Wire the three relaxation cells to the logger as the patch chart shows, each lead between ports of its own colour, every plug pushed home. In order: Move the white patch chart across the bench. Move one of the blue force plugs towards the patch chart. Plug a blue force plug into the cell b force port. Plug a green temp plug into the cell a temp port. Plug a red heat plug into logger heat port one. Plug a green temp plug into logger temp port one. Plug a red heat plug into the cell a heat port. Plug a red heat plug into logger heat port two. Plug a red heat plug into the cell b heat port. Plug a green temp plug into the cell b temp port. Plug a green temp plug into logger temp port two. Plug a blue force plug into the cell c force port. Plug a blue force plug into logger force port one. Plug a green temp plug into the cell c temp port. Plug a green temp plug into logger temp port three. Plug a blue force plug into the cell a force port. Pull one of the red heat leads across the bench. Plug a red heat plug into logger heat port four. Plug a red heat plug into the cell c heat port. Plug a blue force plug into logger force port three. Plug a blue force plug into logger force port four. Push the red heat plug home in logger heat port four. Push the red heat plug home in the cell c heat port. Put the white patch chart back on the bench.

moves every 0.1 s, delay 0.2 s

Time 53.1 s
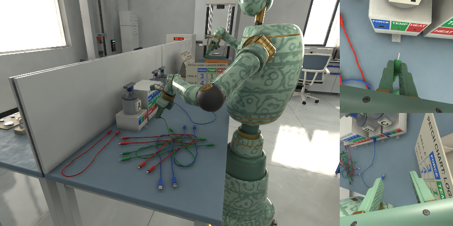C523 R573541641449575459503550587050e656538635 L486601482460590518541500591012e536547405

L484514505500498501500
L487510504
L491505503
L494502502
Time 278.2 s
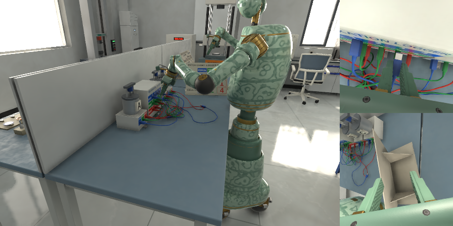C523 R585541687450575458502550587050e668538683 L490588538462592511531501595014e543552468

L496499501
hold
L499500500
hold
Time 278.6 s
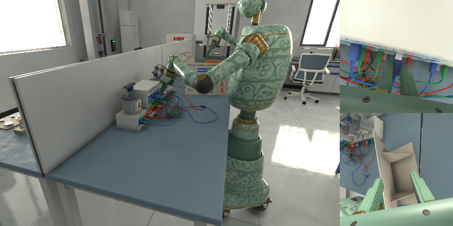C523 R585541687450575458502550587050e668538683 L489588539462592511531501595014e542552470

L499500500
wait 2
L498500500
L497500501
L495500501500500500500
L493500502
L491500502
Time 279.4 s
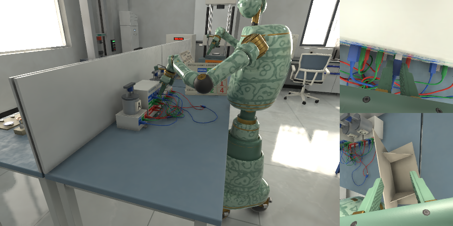C523 R585541687449575458502550587050e668538683 L488588539462592511531501595014e542552471

L491500503
L490500503
hold
L493500501
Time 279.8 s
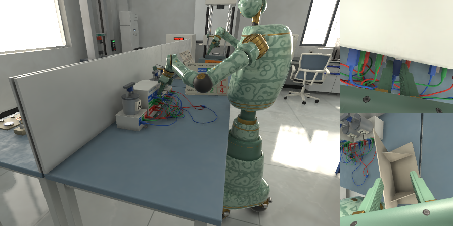C523 R586541687449575458502550587050e668538683 L486588540463592510531502595014e541551472

hold
hold
L497500500
L501500499
L502500499
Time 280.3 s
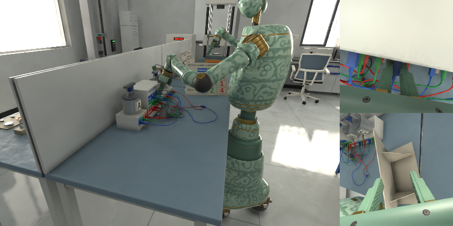C523 R586541687449575458502550587050e668538683 L486588540464593510531501595014e541551473

hold
hold
L501500500500500500516
hold
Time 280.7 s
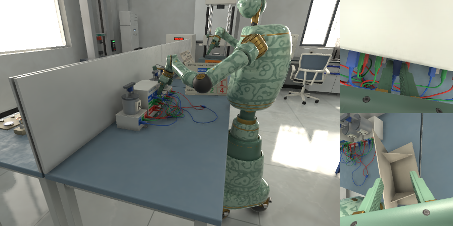C523 R585541687450575458502550587050e668538683 L486588540462592511531501595014e541551472

hold
hold
L502498499
L503495499
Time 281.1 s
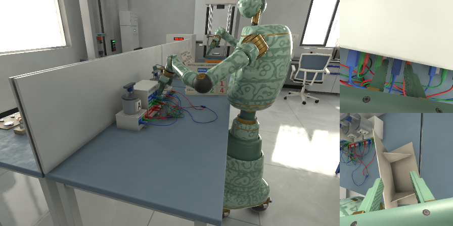C523 R585541687450575458502550587050e668538683 L486588540462592511531501595030e541551472

L506490498
L510484498
L516483499500502499500
L524487502500505499500
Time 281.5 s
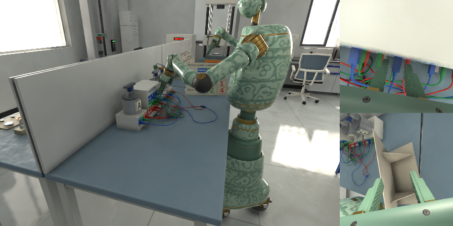C523 R585541687450575458502550587050e668538683 L488586540462592511531501595030e541551471

L532495506499508499500
L539505510499511498500
L545512513499513497500
L548515515499514497500
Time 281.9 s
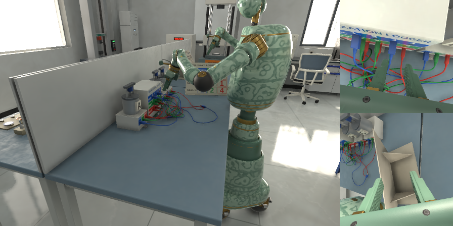C523 R585541687450575458502550587050e668538683 L497581541464592513537501593030e541548467

L549517516499515497500
L548517516499515498500
L549517516498515498500
L549517515498515497500
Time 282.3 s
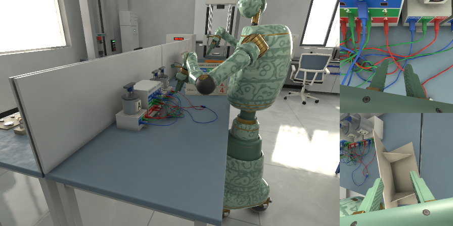C523 R585541687450575458502550587050e668538683 L517587547470594519555501583030e544552467

L548517515498515497500
L548517514499515498500e509519514
L547516514499514498500e511520515
L543517513498513498500
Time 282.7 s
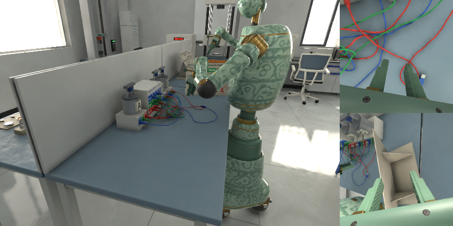C523 R585541687450575458502550587050e668538683 L538594554478595522573501569030e546558471

L536518511498511498500
L526517508499508499500
L516514505500505499500
L507511502
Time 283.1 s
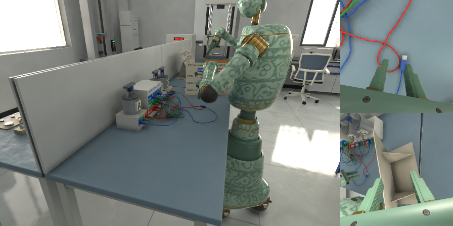C523 R585541687450575458502550587050e668538683 L557602560485596523585501553030e551566478

L502507500
hold
hold
hold
